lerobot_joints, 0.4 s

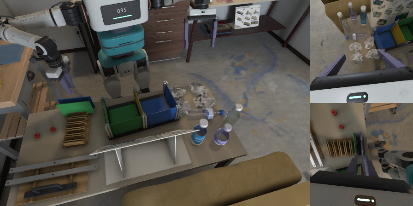R joints 94 90 -93 131 -89 91 -21, 307 -370 955, 0 0 -100, -88 47 0, 27. L joints 108 79 -81 124 -85 87 -150, 429 311 1109, 42 -12 -90, -29 -96 0, 128. Torso joints 384. Base. Camera 1044 -224 1616, -56 26 -79, 41 91 1
{"right_j1.pos": 94.5, "right_j2.pos": 90.5, "right_j3.pos": -93.2, "right_j4.pos": 131.3, "right_j5.pos": -89.0, "right_j6.pos": 91.0, "right_j7.pos": -20.8, "right_grip.pos": 21, "left_j1.pos": 108.2, "left_j2.pos": 79.1, "left_j3.pos": -81.3, "left_j4.pos": 124.4, "left_j5.pos": -84.7, "left_j6.pos": 87.4, "left_j7.pos": -150.3, "left_grip.pos": 100, "t1.pos": 383.9, "forward.pos": 0.0, "left.pos": 0.0, "turn_left.pos": 0.0}

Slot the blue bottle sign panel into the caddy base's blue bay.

{"right_j1.pos": 90.2, "right_j2.pos": 92.8, "right_j3.pos": -95.6, "right_j4.pos": 131.8, "right_j5.pos": -93.5, "right_j6.pos": 86.3, "right_j7.pos": -34.8, "right_grip.pos": 21, "left_j1.pos": 108.2, "left_j2.pos": 79.1, "left_j3.pos": -81.3, "left_j4.pos": 124.4, "left_j5.pos": -84.8, "left_j6.pos": 87.4, "left_j7.pos": -150.3, "left_grip.pos": 100, "t1.pos": 383.9, "forward.pos": 0.2, "left.pos": 0.1, "turn_left.pos": 0.0}
